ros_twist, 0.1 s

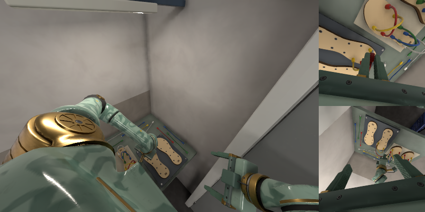R 310 37 371, 18 62 -76, -83 -32 -45, 100. L 233 358 128, -1 30 -96, -29 91 28, 11. Base. Head 46 39. Camera 80 62 773, 54 56 -63, 72 -70 0

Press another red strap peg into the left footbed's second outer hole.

right_twist: {linear: {x: 0.000, y: 0.000, z: 0.000}, angular: {x: 0.00, y: 0.00, z: 0.00}}
right_gripper: {position: 0.100}
left_twist: {linear: {x: 0.017, y: -0.019, z: -0.019}, angular: {x: 0.20, y: -0.56, z: 0.68}}
left_gripper: {position: 0.000}
cmd_vel: {linear: {x: 0.000, y: 0.000}, angular: {z: 0.00}}
head: {pan: 0.00, tilt: 0.00}
